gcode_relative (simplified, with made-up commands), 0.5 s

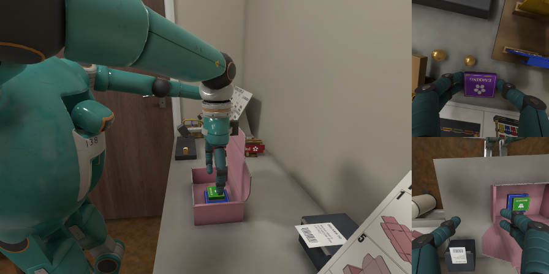R 488 -217 174, 0 0 -100, -1 100 0, 70, tips 0 -44 145, 12 43 147, -12 43 147. L 559 526 17, -1 -1 -100, -13 99 0, 57, tips 0 36 146, 12 -36 147, -12 -41 146. Base. Camera 430 -646 425, 8 94 -33, 100 -9 -2

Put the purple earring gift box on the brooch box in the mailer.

T1 G91 G1 X0.0 Y0.0 Z0.0 A0.0 B0.0 C0.0 S70.7
T2 G91 G1 X0.0 Y0.0 Z0.0 A0.0 B0.0 C0.0 S37.9
T2 M100 (thumb) 0.0 -4.4 -1.3
T2 M100 (index) 0.0 2.2 -0.5
T2 M100 (middle) 0.0 5.7 -0.3
